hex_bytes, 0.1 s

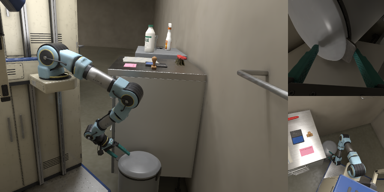R -84 734 1108, 71 68 17, -69 63 35, 80. Camera 1110, 2 30 95, 100 -6 0

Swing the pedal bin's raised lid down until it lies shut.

7B581876C800800800000
